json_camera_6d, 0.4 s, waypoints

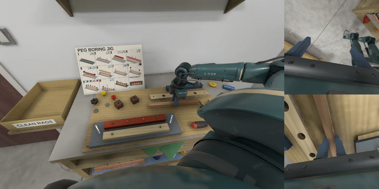R 190 45 639, 1 74 67, 11 66 -74, 19. L -558 285 2, 0 74 67, 81 -39 44, 110. Base. Head -36 42. Camera 502, 0 -74 -67
{"right": {"position": [0.190, 0.045, 0.639], "rotation": [0.994, -0.076, 0.077, 0.108, 0.663, -0.741], "gripper": 0.019}, "left": {"position": [-0.558, 0.285, 0.002], "rotation": [-0.586, -0.541, 0.603, 0.810, -0.392, 0.436], "gripper": 0.110}, "base": [0.000, 0.000, 0.000], "head": [-0.626, 0.731]}

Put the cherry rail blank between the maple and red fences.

{"right": {"position": [0.087, 0.039, 0.532], "rotation": [0.992, -0.091, 0.091, 0.129, 0.663, -0.737], "gripper": 0.000}, "left": {"position": [-0.558, 0.285, 0.002], "rotation": [-0.586, -0.541, 0.603, 0.810, -0.392, 0.436], "gripper": 0.110}, "base": [0.000, 0.000, 0.000], "head": [-0.625, 0.731]}
